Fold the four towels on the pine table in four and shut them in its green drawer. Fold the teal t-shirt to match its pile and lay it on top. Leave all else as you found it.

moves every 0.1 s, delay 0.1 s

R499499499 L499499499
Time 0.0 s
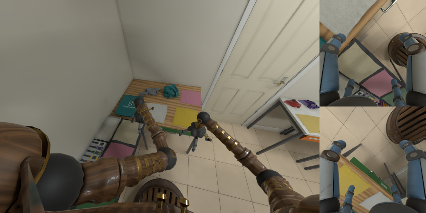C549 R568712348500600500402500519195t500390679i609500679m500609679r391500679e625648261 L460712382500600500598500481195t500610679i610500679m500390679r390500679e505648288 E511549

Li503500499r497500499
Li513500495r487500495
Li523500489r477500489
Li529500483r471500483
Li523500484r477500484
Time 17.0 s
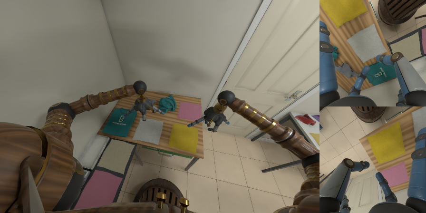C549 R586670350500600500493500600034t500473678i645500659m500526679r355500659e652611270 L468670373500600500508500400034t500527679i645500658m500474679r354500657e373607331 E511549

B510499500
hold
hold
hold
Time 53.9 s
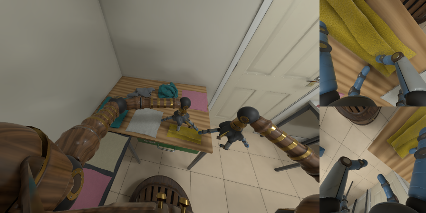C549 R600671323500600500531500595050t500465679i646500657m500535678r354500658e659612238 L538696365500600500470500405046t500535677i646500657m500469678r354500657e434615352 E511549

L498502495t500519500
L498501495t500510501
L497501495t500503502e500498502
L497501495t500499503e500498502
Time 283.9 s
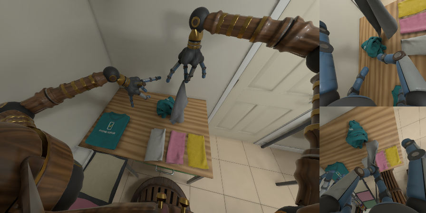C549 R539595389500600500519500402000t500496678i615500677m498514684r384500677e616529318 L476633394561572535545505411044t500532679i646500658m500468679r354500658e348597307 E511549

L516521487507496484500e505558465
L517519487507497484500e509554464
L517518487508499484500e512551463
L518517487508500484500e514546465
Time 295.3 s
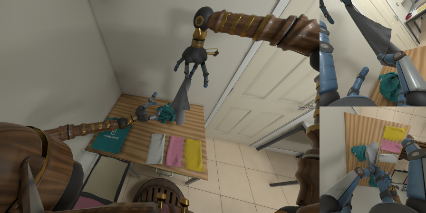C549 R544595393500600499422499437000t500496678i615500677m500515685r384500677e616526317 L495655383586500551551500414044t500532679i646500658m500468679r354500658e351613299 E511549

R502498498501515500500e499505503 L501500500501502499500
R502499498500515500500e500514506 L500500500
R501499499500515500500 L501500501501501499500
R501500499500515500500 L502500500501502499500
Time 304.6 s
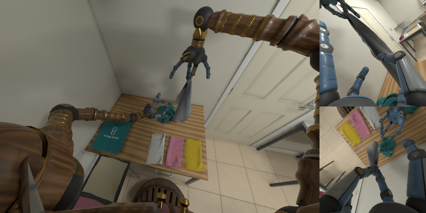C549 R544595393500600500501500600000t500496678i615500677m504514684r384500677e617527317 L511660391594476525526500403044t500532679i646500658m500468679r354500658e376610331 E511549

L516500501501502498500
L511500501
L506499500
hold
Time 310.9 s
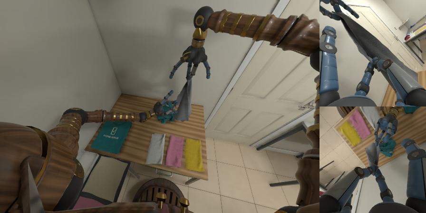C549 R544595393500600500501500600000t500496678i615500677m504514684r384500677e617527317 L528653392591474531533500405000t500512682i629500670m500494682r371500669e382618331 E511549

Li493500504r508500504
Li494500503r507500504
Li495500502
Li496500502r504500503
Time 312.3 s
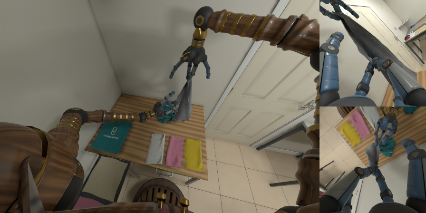C549 R544595393500600500501500600000t500496678i615500677m504514684r384500677e617527317 L528653392591474531533500405000t500512682i616500677m499494682r384500677e382618331 E511549

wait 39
R505498496500501500500 L501497498500500503500
R509497493500502500500 L500494497499501507500
R513497490500502500500 L500490495498501511500
R516497487500502499500e510496491 L501488494498501514500
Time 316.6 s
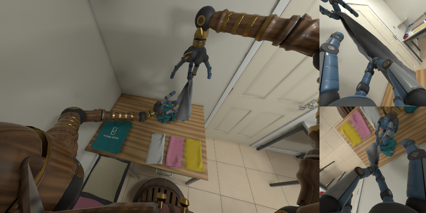C549 R547594391500600500503500600000t500496678i615500677m504514684r384500677e620527314 L528652391593481531532501405000t500512682i616500677m499494682r384500677e378613331 E511549

R518497486500503499500e511495490 L501488494498502515500
R518498487500503499500e512498490 L501487495499503515500
R518500489500503499500 L503487496500503515500
R518501489e514509493 L504487496500503515500
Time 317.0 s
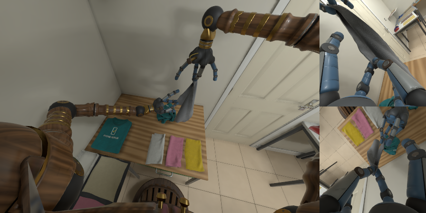C549 R554594387502600500507500600000t500496678i615500677m505514684r384500677e626525309 L529648390596503529528506404000t500512682i616500677m499494682r384500677e373601334 E511549

R518501489500502499500e515517495 L504487496500504515500
R518501489500503499500e514514494 L503487495501504515500
R517501489500503499500e512507492 L503486494501504515500
R516501489500504500500e510502491 L503486493502504515500
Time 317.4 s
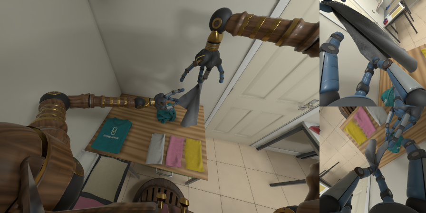C549 R562595382502600500511499599000t500496678i615500677m505514684r384500677e632529305 L530644388594524524521513403000t500512682i616500677m499494682r384500677e371589337 E511549

R516502490500504500500 L503486492502505515500
R516502490500503499500 L503486493502505515500
R517502490500503499500 L503486494503504515500
R517502491500503500500 L504488493503504515500
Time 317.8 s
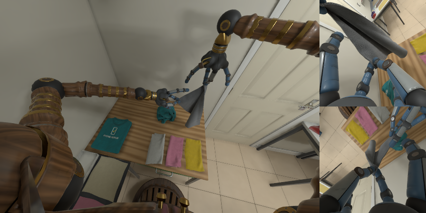C549 R569596378503600500516499599000t500496678i615500677m505514684r384500677e638529300 L531638386588544519511520403000t500512682i616500677m499494682r384500677e375571343 E511549

R516502491500503500500 L504487492502505514500
R515502490500504499500e508500491 L504486493502505514500
R515503490500504500500e507499491 L505486493503505515500e539428511
R513503491500503500500 L505487492503506515500e538440507
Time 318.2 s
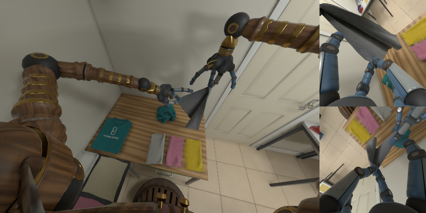C549 R576597375504600500521499598000t500496678i615500677m505514684r384500677e642529294 L531633384577561515500525403000t500512682i616500677m499494682r384500677e387542348 E511549

R513503491500503500500 L506486492503506515500e529464505
R513503491500504500500 L506485492503505514500e520485505
R512503492500504500500 L505486493502505514500e517495506
R511504492500503500500 L504486494502505515500e517498507
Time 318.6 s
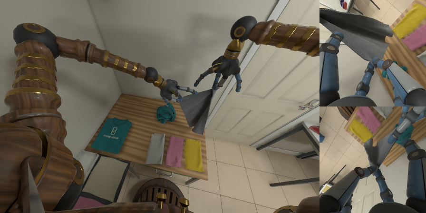C549 R582599372503600500527499596000t500496678i615500677m505514684r384500677e645529289 L533628381563576513486528405000t500512682i616500677m499494682r384500677e397530349 E511549

R512504491500504500500 L505486493502505515500e520501509
R513504491500504500500 L506485493502505514500e523501509
R513504490500504500500 L507485492501505514500e526502510
R512505490500504501500 L508485492501504515500e530503511
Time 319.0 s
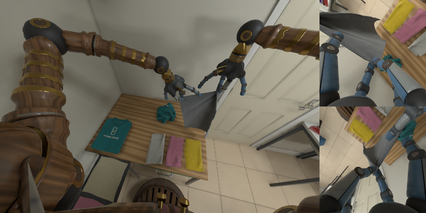C549 R587601368503600500532499595000t500496678i615500677m505514684r384500677e649530284 L535622378546588511473526407000t500512682i616500677m499494682r384500677e406529352 E511549

R512505491500504501500 L508484493500504515500e533504511
R511505491500504501500 L509484492499504515500e536503510
R511505491500504500500 L509484492498504515500e540498508
R511505491500504500500 L509484493498503515500e542498507
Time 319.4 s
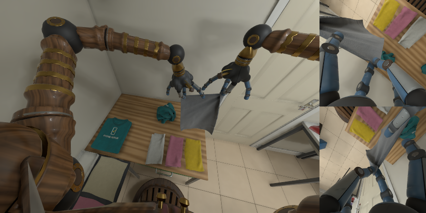C549 R593604365501600500538499593000t500496678i615500677m505514684r384500677e653532279 L539616375527596508462518409000t500512682i616500677m500494682r384500677e420528356 E511549

R511505491500505501500 L509483493497503515500e543505508
R510505491500505501500 L508484493496503515500e543505506
R508505492499504500500 L506488494496502512500e538499502
R506503494 L503491495497501509500
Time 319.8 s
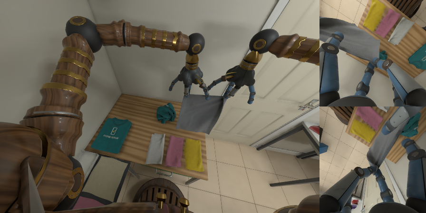C549 R597607361500600500544500590000t500496678i615500677m506514684r384500677e655534274 L542609372506600502455504411000t500512682i616500677m500494682r384500677e436528357 E511549

R502500497500501499500 L499495497
R500499498
R499499499500501499500
hold
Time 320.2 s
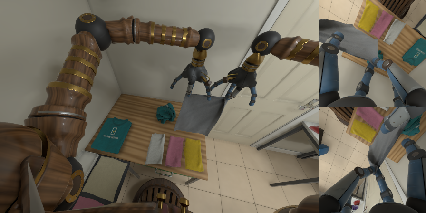C549 R598608361500600500545500590000t500496678i615500677m506513684r384500677e656534273 L543608371500600500454500411000t500512682i616500677m500494682r384500677e439527357 E511549

R501499499 L497500500
hold
hold
hold
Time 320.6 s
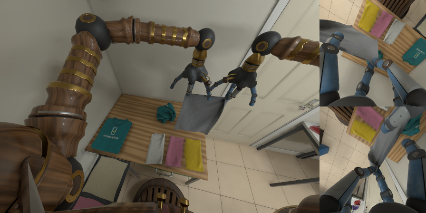C549 R598608361499600500545501589000t500496678i615500677m506513684r384500677e656534273 L543608371500600500454500411000t500512682i616500677m500494682r384500677e439527357 E511549

hold
hold
hold
hold
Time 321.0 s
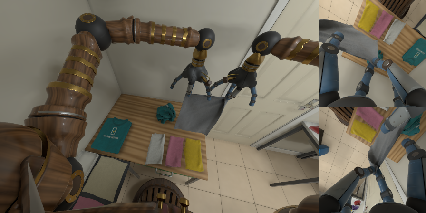C549 R598608361499600500545501589000t500496678i615500677m506513684r384500677e656534273 L543608371500600500454500411000t500512682i616500677m500494682r384500677e439527357 E511549

hold
hold
hold
hold
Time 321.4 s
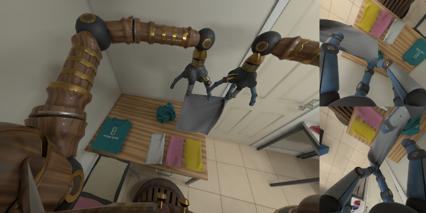C549 R598608361499600500545501589000t500496678i615500677m506513684r384500677e656534273 L543608371500600500454500411000t500512682i616500677m500494682r384500677e439527357 E511549

hold
hold
hold
hold
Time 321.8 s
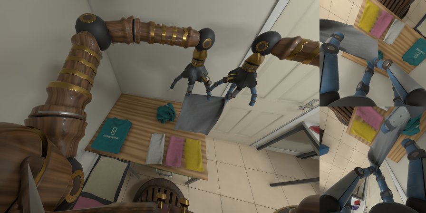C549 R598608361499600500545501589000t500496678i615500677m506513684r384500677e656534273 L543608371500600500454500411000t500512682i616500677m500494682r384500677e439527357 E511549

hold
hold
R499504498 L496505498
R499511496 L496512496501500500500
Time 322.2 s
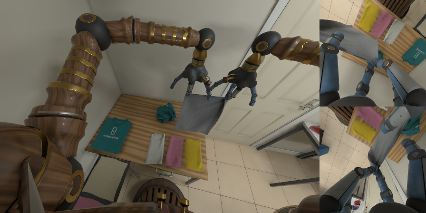C549 R598609360499600500545501589000t500496678i615500677m506513684r384500677e656534273 L543608371500600500454500411000t500512682i616500677m500494682r384500677e439528357 E511549

R498518494501500499500 L496519495
R497523493502500499500 L496524494502500499500e500510503
R497525492502501498500 L496526493e499510503
R496525492 L496526492502500499500e500512504
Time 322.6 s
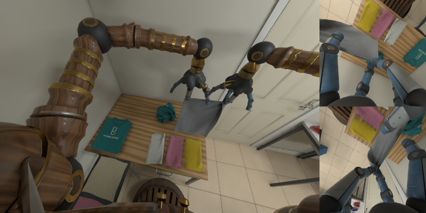C549 R597618358500600502545498589000t500496678i615500677m506513684r384500677e658539272 L543618369501600502454502411000t500512682i616500677m500494682r384500677e439531358 E511549

R496525493502500499500 L496527492e500513504
R496525494502500499500 L496526493502500499500e500514504
R497523496 L497524496e500511503
R497520498502500499500 L497521498502500499500e501511503
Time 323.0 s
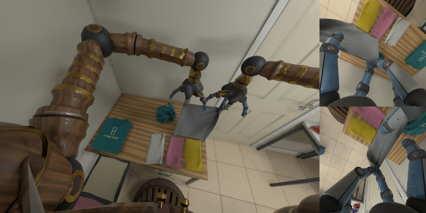C549 R596629356501600503545496589000t500496678i615500677m506513684r384500677e659544272 L542629367501600504454504411000t500512682i616500677m500494682r384500677e439535360 E511549

R498517502503500498500 L498518502502500498500e500511503
R499513505503500498500 L499514505502500498500
R500510508502500498500 L499511508503500498500
R501509510502500498500 L499510510503500498500
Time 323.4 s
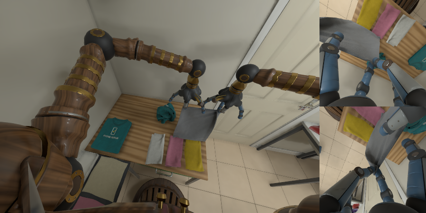C549 R596636358503600507545493589000t500496678i615500677m506513684r384500677e659548274 L543636369503600507455508411000t500512682i616500677m500494682r384500677e439539361 E511549

R501508511503500498500 L500509511503500498500
R501508511503500499500 L500509511503500498500
R501508511503500499500 L500509511503500498500
R501509511503500498500e497504508 L500509512503500498500
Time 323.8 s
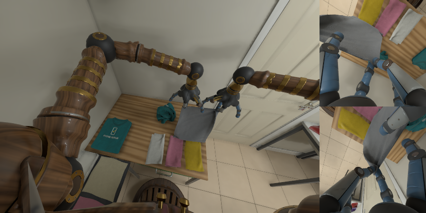C549 R597640364505599510545489589000t500496678i615500677m506513684r384500677e658551276 L544640374505599511455512412000t500512682i616500677m500494682r384500677e439542361 E511549

R501508511504500498500 L500509512503500498500
R501508512504500498500 L500510512504500498500e503505501
R501509512503500498500 L500510512504500498500
R501509512503500498500 L500509513504500498500
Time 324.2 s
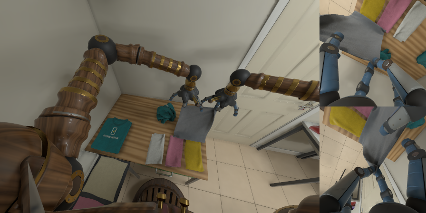C549 R598644370507599515544484588000t500496678i615500677m506513684r384500677e657552279 L545644380507599515455517412000t500512682i616500677m500494682r384500677e440544362 E511549

R501510513504500498500 L500511513503500498500
R502512514504500498500 L500512514503500498500
R502513514503500498500 L501514514503500498500
R502514514503500498500e494510511 L501516515504500498500e504512502
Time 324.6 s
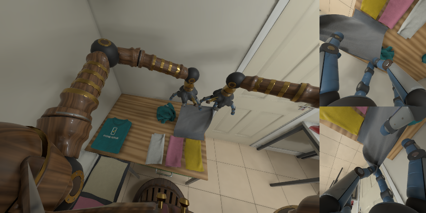C549 R600650376510598519544479587000t500496678i615500677m506513684r384500677e656557283 L546650387509598519455521413000t500512682i616500677m500495682r384500677e440548362 E511549

R502515514503500498500e494510510 L500517515504500498500e504512502
R502516514504501498500e494512510 L500516515504500497500e504513502
R501516515504501498500e494513511 L501516515503500497500e505515502
R502516515503500498500e495514512 L501517515503500498500e504514501
